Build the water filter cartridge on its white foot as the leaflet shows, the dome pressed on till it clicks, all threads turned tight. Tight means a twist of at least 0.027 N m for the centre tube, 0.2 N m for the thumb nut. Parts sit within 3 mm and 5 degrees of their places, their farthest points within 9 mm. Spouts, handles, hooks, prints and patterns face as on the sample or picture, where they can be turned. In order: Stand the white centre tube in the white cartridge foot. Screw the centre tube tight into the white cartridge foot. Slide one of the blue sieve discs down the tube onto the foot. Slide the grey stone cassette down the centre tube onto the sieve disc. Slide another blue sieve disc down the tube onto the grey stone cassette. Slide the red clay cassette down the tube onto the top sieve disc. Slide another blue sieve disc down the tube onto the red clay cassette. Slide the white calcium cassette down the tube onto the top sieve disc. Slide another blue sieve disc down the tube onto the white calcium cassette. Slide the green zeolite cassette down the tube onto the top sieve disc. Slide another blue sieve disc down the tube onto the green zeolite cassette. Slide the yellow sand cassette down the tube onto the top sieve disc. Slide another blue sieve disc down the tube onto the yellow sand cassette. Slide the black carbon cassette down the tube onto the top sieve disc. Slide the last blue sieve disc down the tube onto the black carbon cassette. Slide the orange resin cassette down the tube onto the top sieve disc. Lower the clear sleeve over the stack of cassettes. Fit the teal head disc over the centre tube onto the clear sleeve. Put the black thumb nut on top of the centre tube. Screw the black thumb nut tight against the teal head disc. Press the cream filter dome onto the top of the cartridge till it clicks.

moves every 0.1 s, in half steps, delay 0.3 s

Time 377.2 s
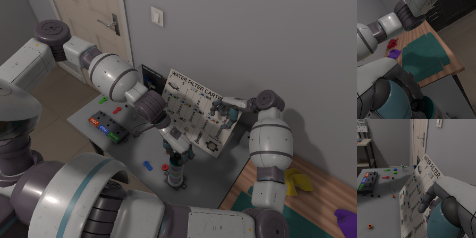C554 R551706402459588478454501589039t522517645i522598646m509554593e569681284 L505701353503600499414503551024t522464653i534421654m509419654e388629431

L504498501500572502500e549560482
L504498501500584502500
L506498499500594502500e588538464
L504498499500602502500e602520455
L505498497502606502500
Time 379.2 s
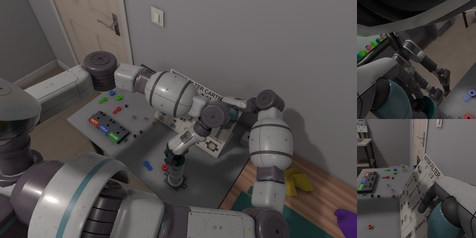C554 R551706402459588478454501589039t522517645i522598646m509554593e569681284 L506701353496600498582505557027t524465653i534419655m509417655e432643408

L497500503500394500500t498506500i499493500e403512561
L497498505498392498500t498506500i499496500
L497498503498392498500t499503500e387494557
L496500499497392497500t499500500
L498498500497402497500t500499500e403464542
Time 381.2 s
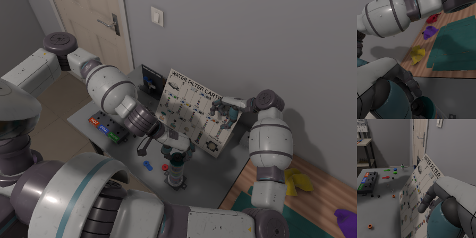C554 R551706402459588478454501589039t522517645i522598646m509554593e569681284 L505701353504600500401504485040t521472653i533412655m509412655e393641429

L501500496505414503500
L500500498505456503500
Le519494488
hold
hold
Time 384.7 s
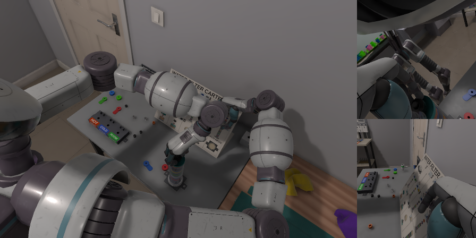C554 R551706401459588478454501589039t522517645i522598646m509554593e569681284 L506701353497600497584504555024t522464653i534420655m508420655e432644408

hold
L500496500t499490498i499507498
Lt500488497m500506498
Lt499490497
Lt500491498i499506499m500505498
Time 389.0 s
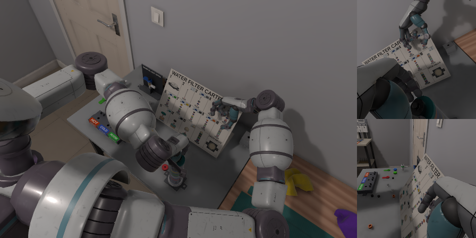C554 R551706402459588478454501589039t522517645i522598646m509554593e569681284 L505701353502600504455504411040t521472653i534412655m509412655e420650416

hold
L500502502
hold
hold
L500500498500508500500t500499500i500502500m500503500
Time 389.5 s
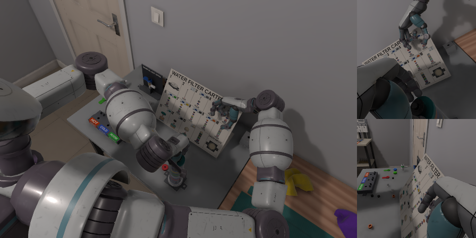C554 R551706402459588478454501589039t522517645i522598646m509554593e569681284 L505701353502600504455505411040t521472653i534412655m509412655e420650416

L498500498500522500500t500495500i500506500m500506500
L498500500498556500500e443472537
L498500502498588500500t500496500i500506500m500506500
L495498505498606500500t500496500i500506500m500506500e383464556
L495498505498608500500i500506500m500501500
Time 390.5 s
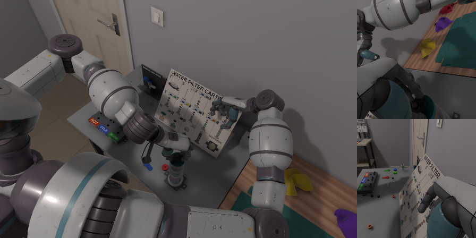C554 R551706402459588478454501589039t522517645i522598646m509554593e569681284 L505701353503600503401504485027t522466653i534419656m509419655e394640429

L500498502496560499500m500508498
L502498502496558499500
L502498502498558502500e513516497
L502498502498560502500e522532495
L502498502498562500500
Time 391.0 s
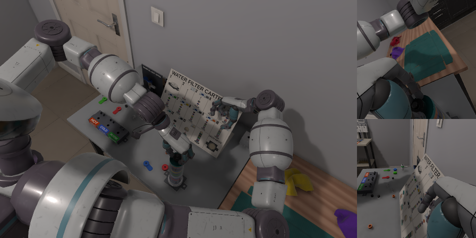C554 R551706402459588478454501589039t522517645i522598646m509554593e569681284 L505702353504600500412503547024t522465653i534420655m509421655e388629431

L502498502498570500500
L502498500500580502500e562558477
L502500500500592502500
L504500501500602502500e600526456
L504500501502608502500
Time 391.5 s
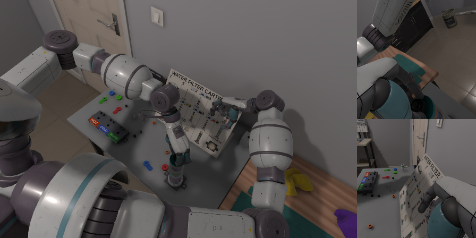C554 R551706401459588478454501589039t522517645i522598646m509554593e569681284 L505702354503600497451504587024t522465653i534420655m509421655e393640429

L504498499502610502500e616492439
L502498498502610502500
L502500498503610503500e602476434
L502498498503586503500
L502498498503544503500
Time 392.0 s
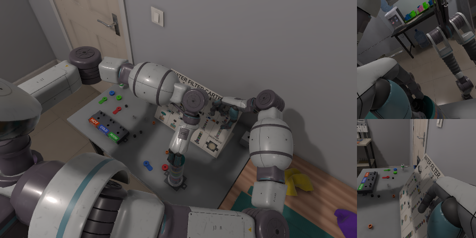C554 R551706402459588477454501589039t522517645i522598646m509554593e569681284 L505702354499600495539505592024t522465653i534420655m509421655e418647418

hold
hold
Lt500490497i498508497m500506497
Lt501489497
Lt501491498i499507498m500505498
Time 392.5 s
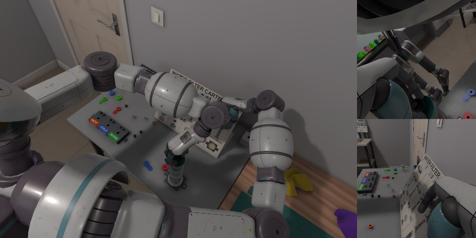C554 R551706401459588478454501589039t522517645i522598646m509554593e569681284 L505702353496600498584504554024t522465653i534421655m509421655e432644408

L500498500t500497500i500502500m500502500
L500498500500496500500t500500501i500500501m500500501
Lt500501500i500499500m500499500
L500500500498494500500
L500500498498490500500t500501499i500499499m500499499
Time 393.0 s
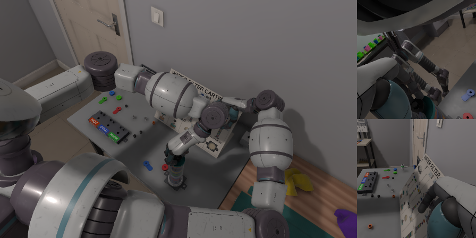C554 R551706402459588478454501589039t522517645i522598646m509554593e569681284 L505702353496600498584504554025t522465653i534420655m509421655e433643408

L500500500500478500500t500503500i500497500m500497500e485498511
L500500500500446500500t500507500i499492500m500492500
L498500502500412500500t500506500i499492499e426512549
L495500503498394500500t500503500i499496499m500496499
L495498505498390498500e392506562
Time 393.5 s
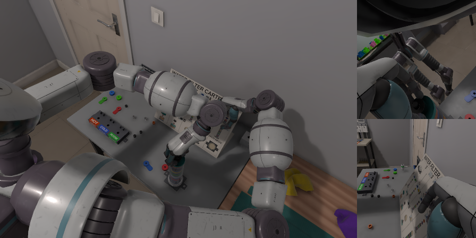C554 R551706402459588478454501589039t522517645i522598646m509554593e569681284 L505702353496600497578504562029t521468653i535418655m509418655e431644409

L498500502498392498500t500499500i500501500
L498498500498394498500i500501500e393480550
L498498498497402497500
L498498500497412497500e424446530
L498498500497422497500
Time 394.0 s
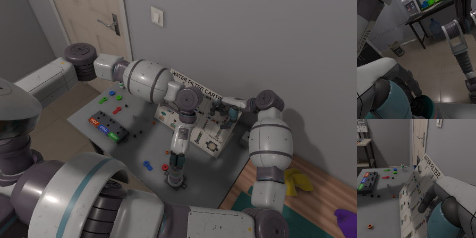C554 R551706402459588478454501589039t522517645i522598646m509554593e569681284 L505702353499600497490503599040t521472653i534411654m509412654e403644425

L498498502498434498500
L498500500500442498500
L498500498500444498500e485450501
L499500496500444498500e483508504
L498502498500442498500e482572508
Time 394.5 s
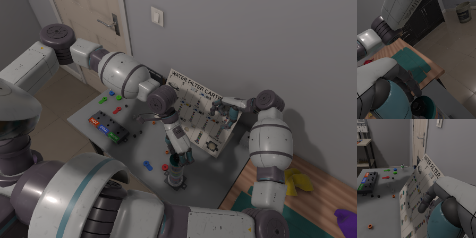C554 R551706402459588478454501589039t522517645i522598646m509554593e569681284 L505701353502600497430503571040t521472653i534412654m509412654e391630430

L498500500500438498500e491584504
L500500502500434498500
L502498498502426498500
L503500497502416498500
L503500497502406498500e580530472
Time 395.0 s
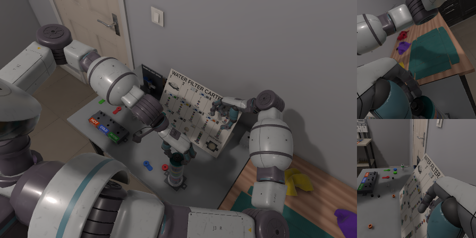C554 R551706402459588477454501589039t522517645i522598646m509554593e569681284 L505702353503600498403503526040t521472653i534412654m509412654e387635431

L502500498504398501500
L502500498504392501500e620526447
L503500497504392501500
L501498496505418503500e594528447
L498500498505460503500
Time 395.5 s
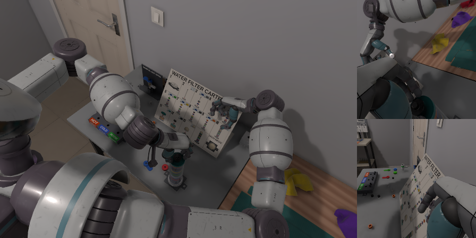C554 R551706402459588477454501589039t522517645i522598646m509554593e569681284 L505702353504600501414504449040t521472653i534412654m509412654e402645426

hold
hold
hold
hold
L502500498500508500500t500498500i500501500m500502500
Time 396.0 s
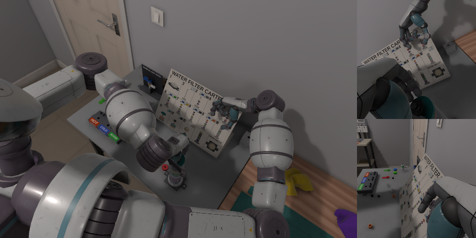C554 R551706401459588478454501589039t522517645i522598646m509554593e569681284 L505701353502600504455504411040t521472653i534412654m509412654e420651416

L500500498500522500500t500495500i500504500m500505500
L498500500500556502500
L498500502500590502500t500496500i500504500m500505500e406462553
L497500505498606500500t500496500i500504500m500505500e383460558
L495498505497608497500i500504500m500505500
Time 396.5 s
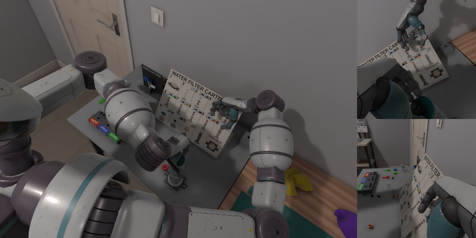C554 R551706401459588478454501589039t522517645i522598646m509554593e569681284 L505702353502600504445505417034t522469653i534414654m509415654e415648419

L498500502497600497500t499501500i500504500m500499500e400476537
L500500502496590499500i500501500
L500500502496582499500t500490498i499504499m500506498
L502500502496570499500t502479494i499508497m500511496e471454510
L502500502496562499500t503472491i498513496m499515495e491444504
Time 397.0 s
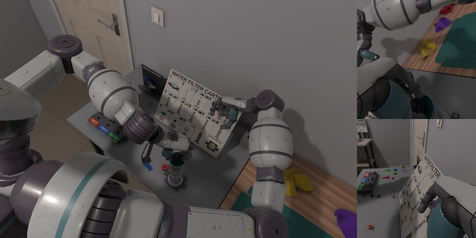C554 R551706402459588478454501589039t522517645i522598646m509554593e569681284 L505702353503600503401504485027t522466653i534418655m509418655e394640429

L502498502496560499500
L502498502496558499500
L503498503498558502500e513516497
L504498501498560502500t501475492e522534495
L502498500498562500500
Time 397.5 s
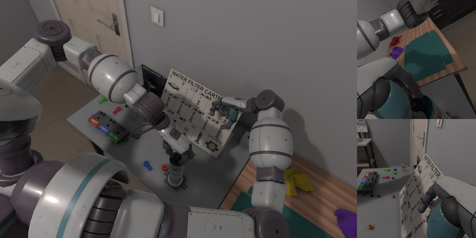C554 R551706402459588478454501589039t522517645i522598646m509554593e569681284 L505702353504600499412503547023t522463653i533420654m508420654e388629431

L502498500498570500500
L504498501500580502500e562560477
L504498499500592502500e583542465
L504500499500602502500
L505500497500608502500e612512447
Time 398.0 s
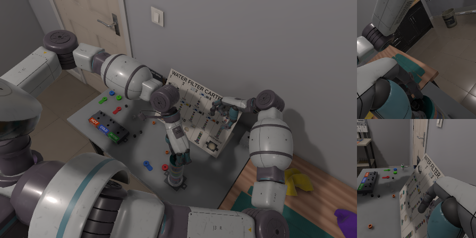C554 R551706402459588478454501589039t522517645i522598646m509554593e569681284 L505702354502600497458504591023t523463653i533420654m508420654e397643428

L505500497502610502500
L505500497502610502500e610484436
L505500497502612502500
L503498497502588502500t499476492m500514494e575478447
L501498496502544502500
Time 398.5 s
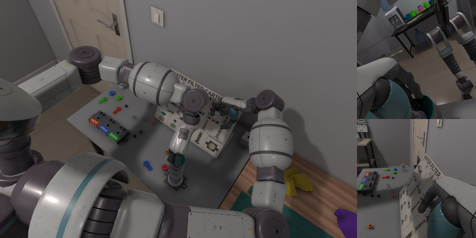C554 R551706402459588477454501589039t522517645i522598646m509554593e569681284 L505702354499600496539504592023t523463653i533420654m508420655e418647418

hold
L500498500500502502500
hold
hold
hold
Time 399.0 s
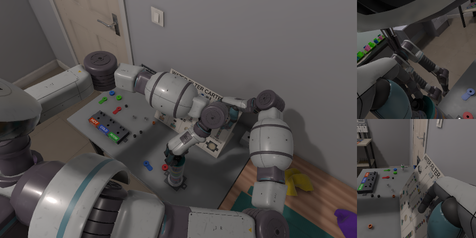C554 R551706402459588478454501589039t522517645i522598646m509554593e569681284 L506702353497600498584504554023t523463653i533420654m508420654e432643408

L500498498500498500500t498484495i499508497m500509496
L498498498500496500500t499494499i500503499m500503499
L498498498500496500500t500501500i500499500m500499500
L500498498498496502500
L500500498498496502500i500499500
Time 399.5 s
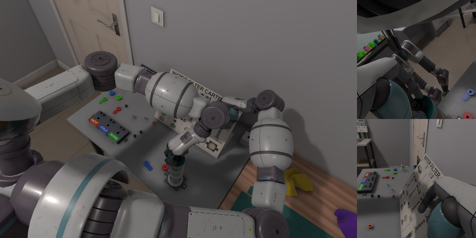C554 R551706402459588478454501589039t522517645i522598646m509554593e569681284 L506702353496600498584504555023t522463653i533420654m508420654e433643408

L500500500500494500500t500500499i500499500m500499500
L500500500500488500500t500502500i500497500m500497500
L500500500500478500500t500506500i499493500m500494500
L498500500500446500500t499507500i499492500m501495500e459506530
L498500502500412500500t499504500i500496500
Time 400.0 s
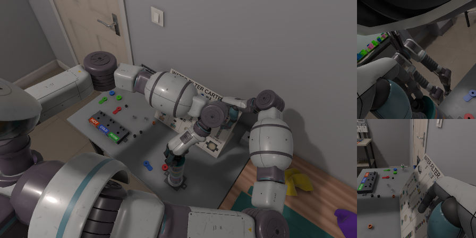C554 R551706402459588478454501589039t522517645i522598646m509554593e569681284 L506702353496600498581504558027t522466653i534418654m508418655e432644408

L497500505500396500500i501500500e403512561
L495500503498392498500e393506560
L498498502498392498500e389494558
L498498500498394498500i500501500
L498500500497404497500e407466541
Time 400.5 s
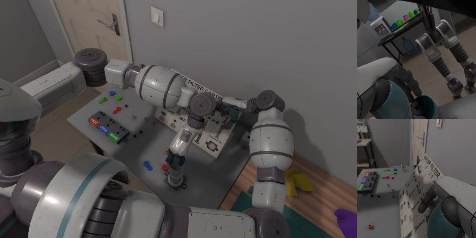C554 R551706402459588478454501589039t522517645i522598646m509554593e569681284 L506702353497600497537503593040t522472653i534411654m509412655e419646417

L498498500497416495500
L498498502498424498500
L498498500498434498500e463424510
L500498500498442498500
L498500500500444498500e481450502
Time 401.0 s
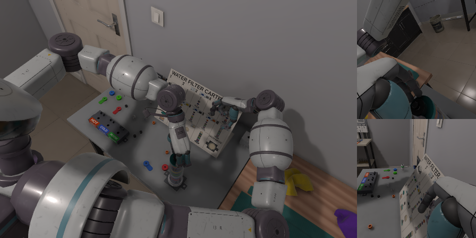C554 R551706402459588478454501589039t522517645i522598646m509554593e569681284 L505702353501600497450503587039t521472653i534412654m509412655e395638429

L497502497500444498500e480512506
L498500498500442498500e482572508
L500502500500436498500e493586505
L500500502502432498500
L500498498502424498500
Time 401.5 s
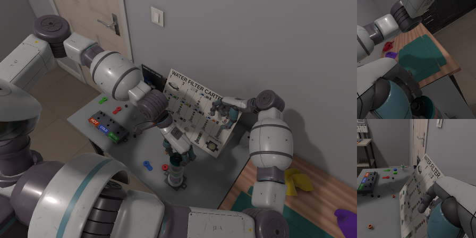C554 R551706401459588478454501589039t522517645i522598646m509554593e569681284 L505702353503600498412503547039t521472653i534413654m509412655e389626430

L503498497502416498500
L503500497502406500500e578532472
L502500498504398501500
L502500498504394501500e618526448
L502502498504392501500
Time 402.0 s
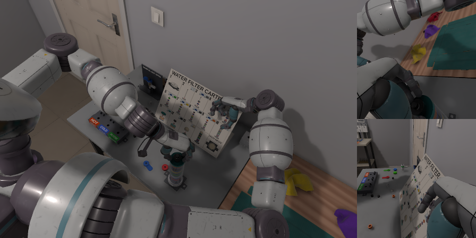C554 R551706402459588478454501589039t522517645i522598646m509554593e569681284 L505702353504600500402504483039t521472653i534413654m509412655e393642429

L500498498506420501500
L501498496505462503500
hold
L496500501
L497500503502500500500
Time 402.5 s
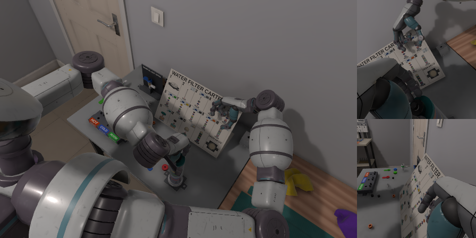C554 R551706401459588477454501589039t522517645i522598646m509554593e569681284 L506702353503600502451503413039t521472653i534413654m509412655e418652417

hold
L500500498502502500500t500499500i500501500m500503499
L500500498500508500500t500496500i500504500m500506499
L498500500500524500500m500505500e478480516
L498502502500558500500t500496500i500504500m500504500
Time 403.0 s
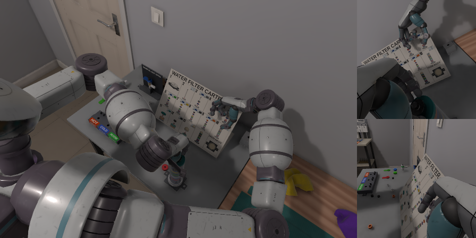C554 R551706402459588478454501589039t522517645i522598646m509554593e569681284 L505702353502600504455504411039t521472653i534413654m509412655e420652416

L498500502500592500500t500497500i500504500m500504500e404460553
L497500503498608500500t500497500i500504500m500499500
L497498505496608499500t500501500i500504500m500499500e385468548
L497500503496598499500t500499500i500499500m500501500
L500498502496590499500t501490498i499504499m500506499
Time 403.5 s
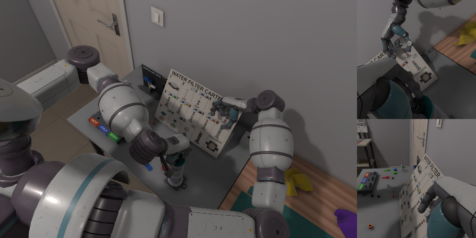C554 R551706401459588478454501589039t522517645i522598646m509554593e569681284 L505702353502600504424504435030t522468653i534418654m509418654e409646422

L500500500496580499500t502479494i498510497m500511496e452462514
L502500502496570499500t502472491i498513496m499514494e474446507
L502500502496562499500t501475492m499514494e489446502
L502500502496558499500i498513496
L503498503496558499500m500514495
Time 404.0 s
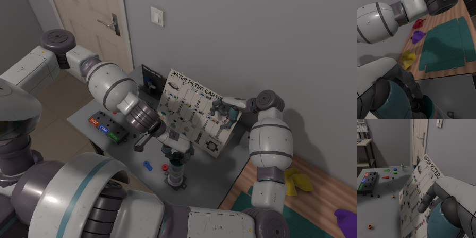C554 R551706402459588478454501589039t522517645i522598646m509554593e569681284 L505702353503600501401503516025t523464653i534420654m509419655e389636430

L503500503498560500500e513518499
L503500503498560498500
L504500501498562500500e526556491
L504500501498572500500
L504500501498582500500e562558477
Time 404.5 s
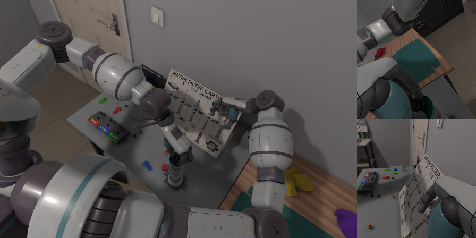C554 R551706402459588478454501589039t522517645i522598646m509554593e569681284 L505702353502600498424503565023t523463652i534421654m509420654e390631430

L504500501498592502500
L504500499500602502500e600530454
L504500499500610502500e610510444
L505500497500612502500
L505500497500610502500t498477492e608488436
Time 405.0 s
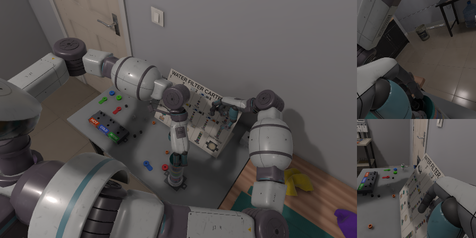C554 R551706402459588477454501589039t522517645i522598646m509554593e569681284 L505702354501600496483504598023t524463652i534420654m509419655e402645426

L503500497500610500500
L503500497502584502500e570480452
L502500498502540502500
hold
L500500500500502502500
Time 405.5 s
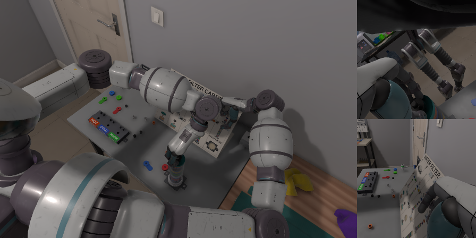C554 R551706402459588477454501589039t522517645i522598646m509554593e569681284 L506702354498600497573504568023t524463652i534420654m509419655e428645411

hold
hold
hold
Lt498481494i499510497m500512495
L498500500498496500500t499493498i499504499m500505498
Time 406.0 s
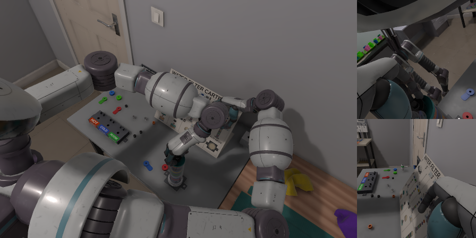C554 R551706402459588478454501589039t522517645i522598646m509554593e569681284 L506702353496600498584504554023t523463652i534420654m509419655e433643408

Lt501500500i500499500m500499500
L500500500500496502500t500501500
L500500498500496502500i500499500
L500500498500494502500t500501500i500499500m500499500
L500500500498488500500t500502500i500497500m500498500
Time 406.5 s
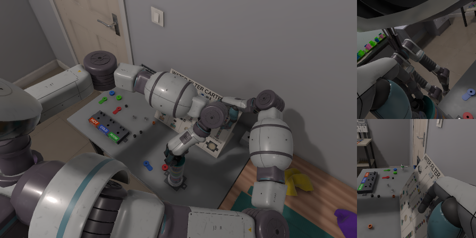C554 R551706402459588478454501589039t522517645i522598646m509554593e569681284 L505702353497600498583504556025t523464652i534420654m509418655e432643408

L500500500498478500500t500506500i499494500m500494500
L500502502500446500500t499507501i499493500e457508529
L498502502500412500500t498507501i500496500
L497500503500396500500t499503500i500499500m500500499e403512561
L495500503498392500500t499500500i500501500e395506561
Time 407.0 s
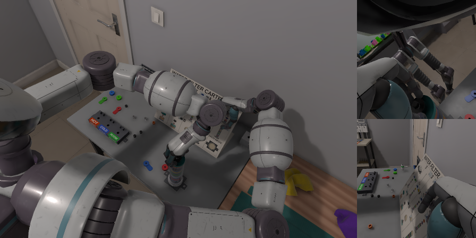C554 R551706402459588478454501589039t522517645i522598646m509554593e569681284 L506702353497600497574504567034t523469652i534414655m509414655e428645411

L497498503498392498500
L498498502498394498500e391480550
L498498500497404497500
L498498500497416495500e426446529
L498500500499424496500
